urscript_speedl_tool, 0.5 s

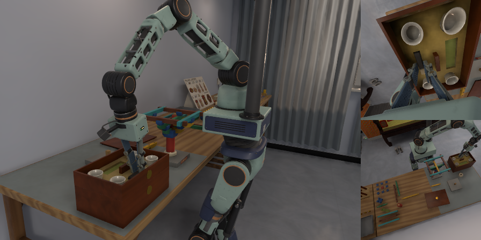R -126 350 729, 12 97 23, -89 0 45, 19. Base. Camera 1273, 1 25 97, 100 -3 0

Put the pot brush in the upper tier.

speedl(in_tool([-0.008, -0.001, -0.026, 0.00, 0.00, 0.00]), a=5)
rq_move(210)
set_base([0.000, 0.000, 0.000])
